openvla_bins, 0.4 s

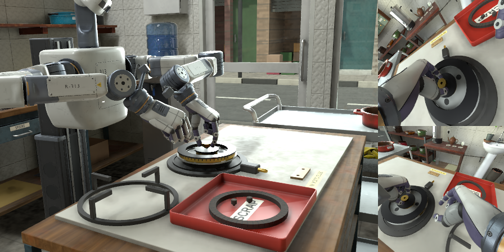R -28 33 1040, 22 70 67, 93 6 -37, 16, tips 15 25 125, 15 68 125, 6 44 74, -10 40 66, -21 39 59. L 54 52 1188, 3 97 23, -94 -5 33, 14, tips 15 -27 125, 15 -67 126, 7 -44 65, -10 -43 58, -21 -41 53. Base. Camera 406, -3 -97 -23

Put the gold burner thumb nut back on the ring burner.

128 128 128 128 128 128 43 128 128 128 128 128 128 128 128 128 128 128 128 128 128 128 128 128 128 128 128 128 51 127 138 129 127 118 129 128 128 128 128 128 128 128 128 128 128 128 128
